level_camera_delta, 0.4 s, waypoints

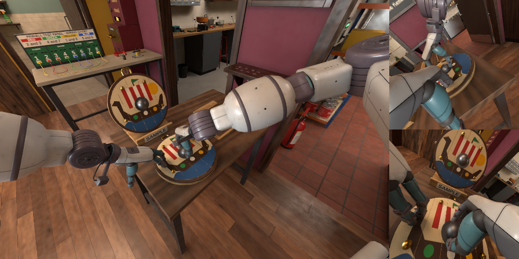R -46 517 459, -1 100 0, -46 -1 89, 47, tips 21 25 153, 30 91 155, 5 94 154. L -189 522 340, 3 100 4, -78 5 -62, 119, tips 21 14 152, 30 -130 154, 6 -130 155. Base. Head -23 41. Camera 1382, 0 65 76, 100 0 0

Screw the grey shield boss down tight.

R500501504500575499485t501515498i499489498m500496499 L498508499496500503500t500500500i500500500m500506502 B500500500
